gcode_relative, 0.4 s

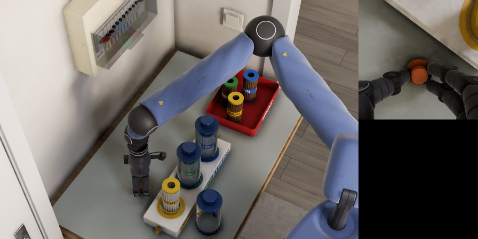R 640 218 899, -3 3 -100, -86 51 4, 25, tips 0 -25 176, 15 23 178, -15 23 178. Camera -287 648 2472, 54 -34 -77, -55 -84 -1

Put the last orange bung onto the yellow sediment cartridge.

G91 G1 X-0.8 Y-0.2 Z0.5 A0.1 B0.0 C0.3 S13.0
M100 (thumb) 0.0 8.8 -0.1
M100 (index) 0.0 -5.3 -0.1
M100 (middle) 0.0 -9.3 -0.3
